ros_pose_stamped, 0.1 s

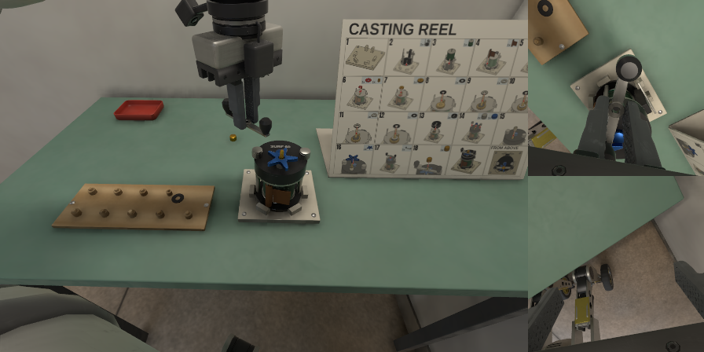R 400 -357 1075, 0 0 -100, 0 -100 0, 110. L 402 176 1014, 0 -1 -100, 91 -41 0, 16. Base. Head 22 45. Camera 115 30 1204, 65 26 -71, 37 -93 0
right_pose: {position: {x: 0.4000, y: -0.3567, z: 1.0754}, orientation: {x: -1.000, y: 0.000, z: 0.000, w: 0.000}}
right_gripper: {position: 0.1100}
left_pose: {position: {x: 0.4018, y: 0.1759, z: 1.0144}, orientation: {x: 0.839, y: 0.544, z: -0.002, w: 0.002}}
left_gripper: {position: 0.0157}
base: {forward: 0.0000, left: 0.0000, turn_left: 0.000}
head: {pan: 0.379, tilt: 0.790}

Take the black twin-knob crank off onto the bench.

right_pose: {position: {x: 0.4001, y: -0.3568, z: 1.0751}, orientation: {x: -1.000, y: 0.000, z: 0.000, w: 0.000}}
left_pose: {position: {x: 0.4216, y: 0.2236, z: 0.9874}, orientation: {x: 0.905, y: 0.426, z: -0.002, w: 0.002}}
left_gripper: {position: 0.0000}
base: {forward: -0.0002, left: 0.0000, turn_left: 0.000}
